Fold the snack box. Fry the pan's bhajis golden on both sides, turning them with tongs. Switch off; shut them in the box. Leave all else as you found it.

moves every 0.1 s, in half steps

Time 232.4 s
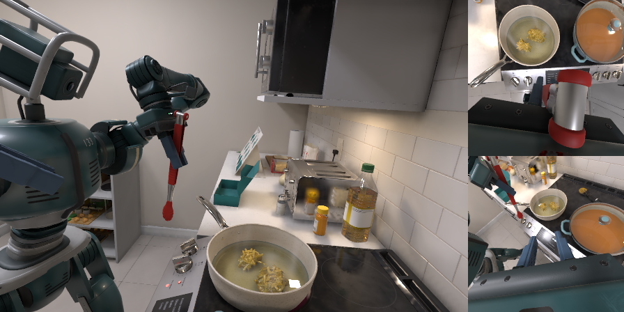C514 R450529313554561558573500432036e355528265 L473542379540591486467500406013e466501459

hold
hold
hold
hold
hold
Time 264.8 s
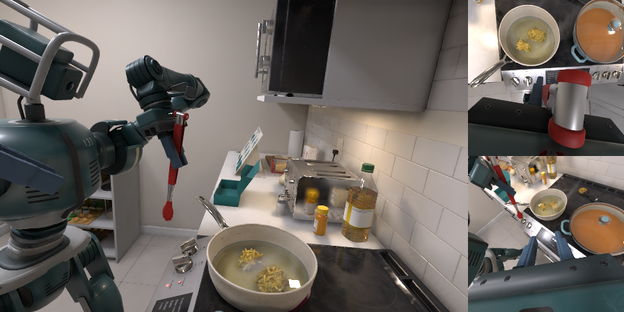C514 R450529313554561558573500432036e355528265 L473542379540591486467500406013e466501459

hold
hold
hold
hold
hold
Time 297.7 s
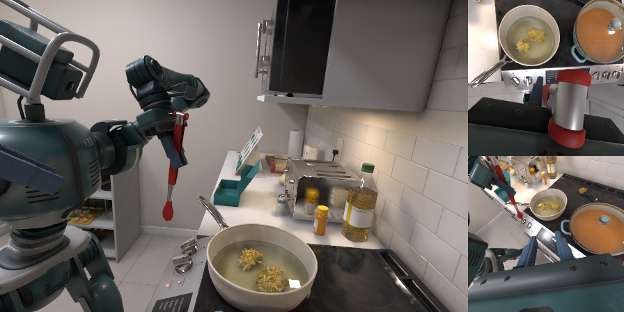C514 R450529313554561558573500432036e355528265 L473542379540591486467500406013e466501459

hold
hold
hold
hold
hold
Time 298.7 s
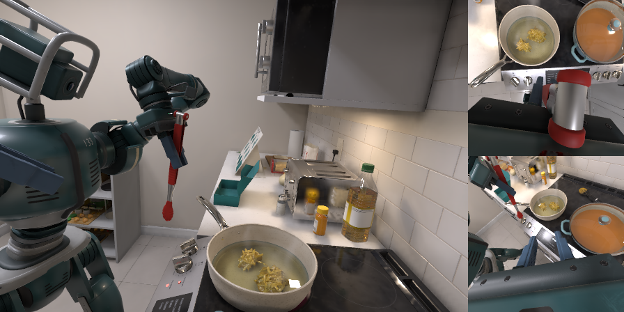C514 R450529313554561558573500432036e355528265 L473542379540591486467500406013e466501459

hold
hold
hold
hold
hold
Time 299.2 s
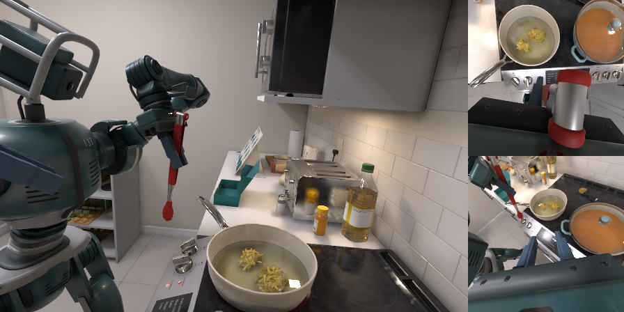C514 R450529313554561558573500432036e355528265 L473542379540591486467500406013e466501459

hold
hold
hold
hold
hold
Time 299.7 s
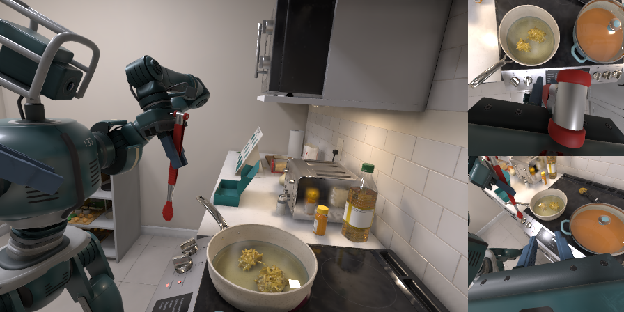C514 R450529313554561558573500432036e355528265 L473542379540591486467500406013e466501459

hold
hold
hold
hold
hold
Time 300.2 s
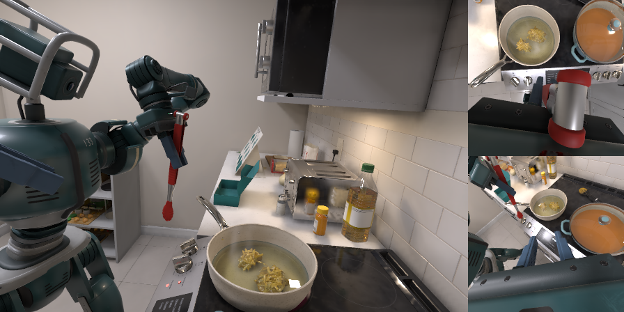C514 R450529313554561558573500432036e355528265 L473542379540591486467500406013e466501459

hold
hold
hold
hold
hold
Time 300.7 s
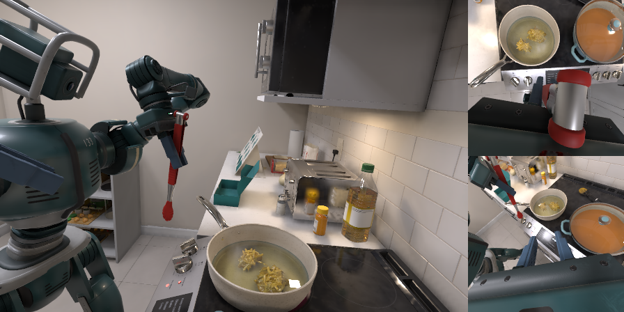C514 R450529313554561558573500432036e355528265 L473542379540591486467500406013e466501459

hold
hold
hold
hold
hold
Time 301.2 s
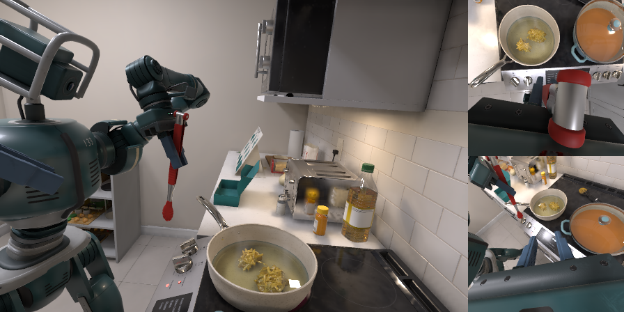C514 R450529313554561558573500432036e355528265 L473542379540591486467500406013e466501459

hold
hold
hold
hold
hold
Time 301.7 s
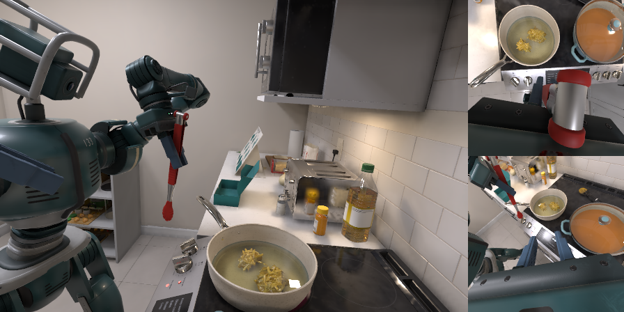C514 R450529313554561558573500432036e355528265 L473542379540591486467500406013e466501459

hold
hold
hold
hold
hold
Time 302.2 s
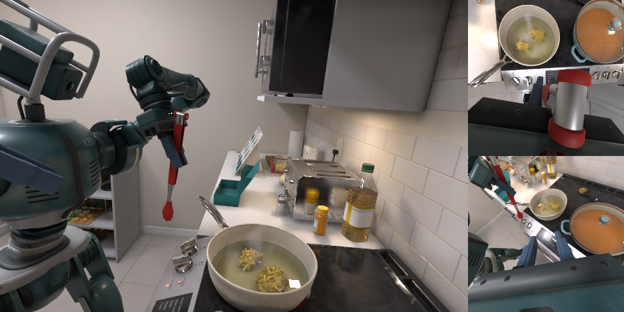C514 R450529313554561558573500432036e355528265 L473542379540591486467500406013e466501459

hold
hold
hold
hold
hold
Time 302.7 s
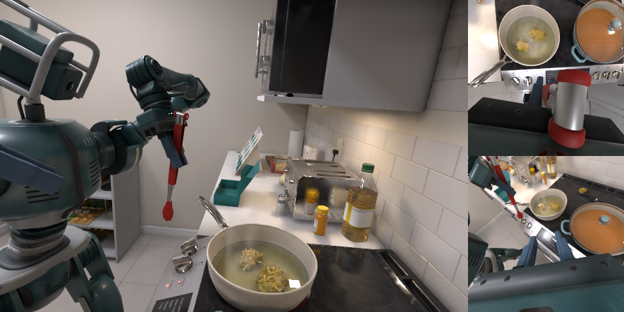C514 R450529313554561558573500432036e355528265 L473542379540591486467500406013e466501459

hold
hold
hold
hold
hold
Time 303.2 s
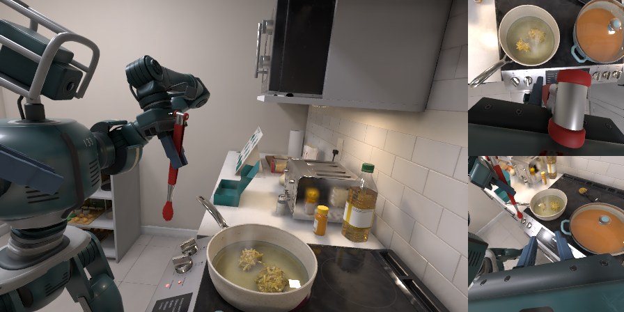C514 R450529313554561558573500432036e355528265 L473542379540591486467500406013e466501459

hold
hold
hold
hold
hold
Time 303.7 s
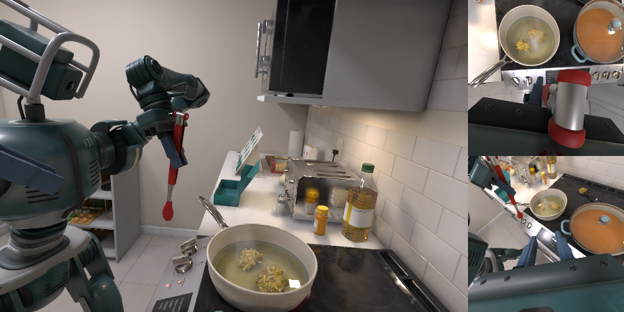C514 R450529313554561558573500432036e355528265 L473542379540591486467500406013e466501459

hold
hold
hold
hold
hold
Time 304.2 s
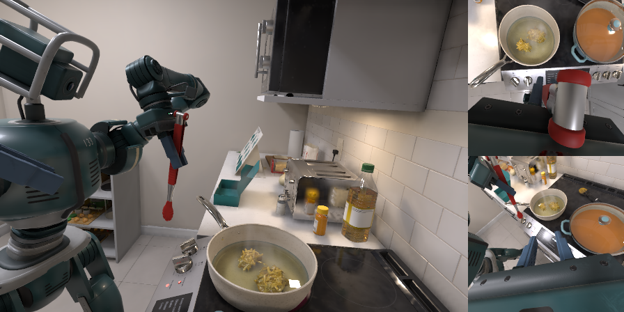C514 R450529313554561558573500432036e355528265 L473542379540591486467500406013e466501459

hold
hold
hold
hold
hold
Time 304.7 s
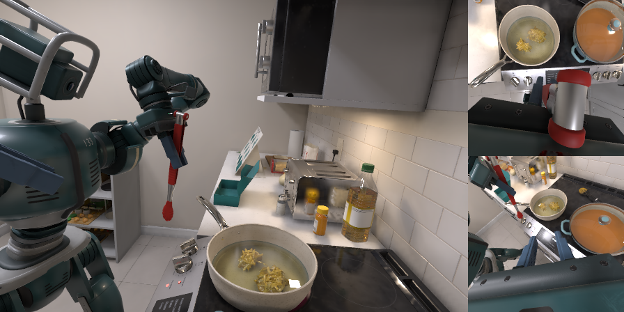C514 R450529313554561558573500432036e355528265 L473542379540591486467500406013e466501459

hold
hold
hold
hold
hold
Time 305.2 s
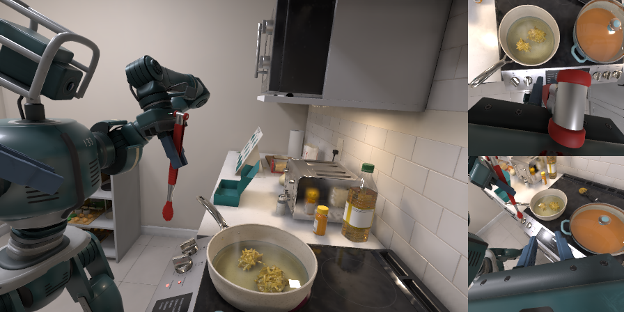C514 R450529313554561558573500432036e355528265 L473542379540591486467500406013e466501459

hold
hold
hold
hold
hold
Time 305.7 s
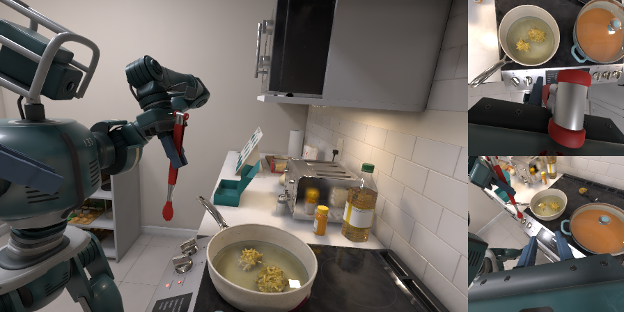C514 R450529313554561558573500432036e355528265 L473542379540591486467500406013e466501459

hold
hold
hold
hold
hold
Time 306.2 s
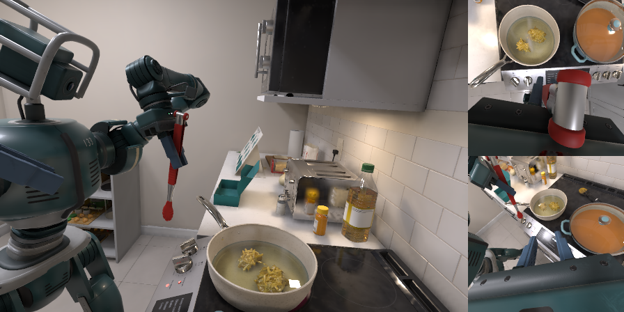C514 R450529313554561558573500432036e355528265 L473542379540591486467500406013e466501459

hold
hold
hold
hold
hold
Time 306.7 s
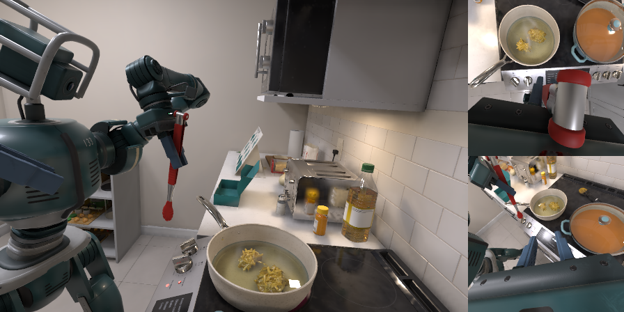C514 R450529313554561558573500432036e355528265 L473542379540591486467500406013e466501459

hold
hold
hold
hold
hold
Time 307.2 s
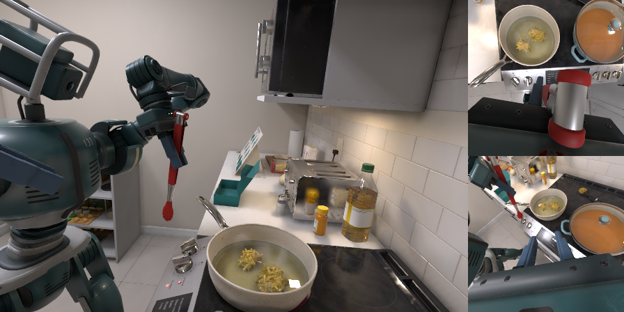C514 R450529313554561558573500432036e355528265 L473542379540591486467500406013e466501459

hold
hold
hold
hold
hold
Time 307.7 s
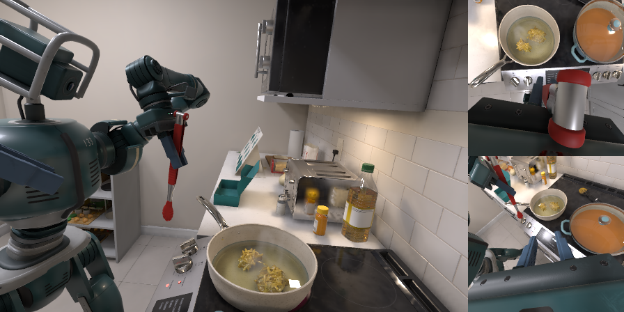C514 R450529313554561558573500432036e355528265 L473542379540591486467500406013e466501459

hold
hold
hold
hold
hold
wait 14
